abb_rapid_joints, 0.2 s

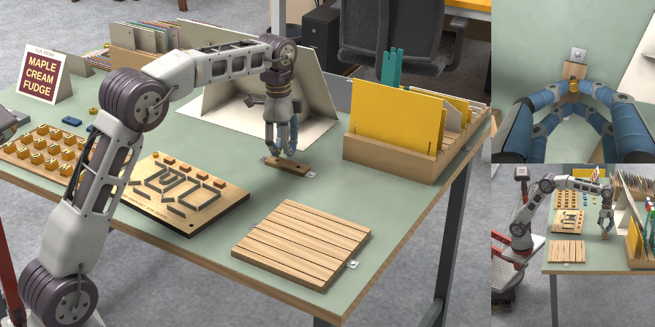R joints -11 27 70 -5 80 -28, 917 100 887, 5 -7 -100, 77 64 -1, 10, tips 18 -12 146, 18 14 146, -18 7 146, -18 -6 146. Torso joints 111. Base. Camera 124 -1143 1758, 41 74 -53, 87 -50 -3
MoveAbsJ [-11.2,27.4,70.3,-4.6,80.4,-27.6], vmax, fine, tool0;
g_MoveTo 10.4;
Set_thumb [18.4,-12.0,146.4];
Set_index [18.4,14.4,146.4];
Set_middle [-18.4,6.7,145.6];
Set_ring [-18.4,-5.5,145.8];
Set_torso [110.7];
Set_base [0.0,0.0,0.0];

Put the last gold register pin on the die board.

MoveAbsJ [-10.9,25.0,72.9,-4.7,80.1,-27.1], vmax, fine, tool0;
g_MoveTo 0.0;
Set_thumb [18.4,-6.0,144.2];
Set_index [18.4,5.4,143.4];
Set_middle [-18.4,0.3,142.7];
Set_ring [-18.4,1.5,142.8];
Set_base [-0.1,0.1,0.0];
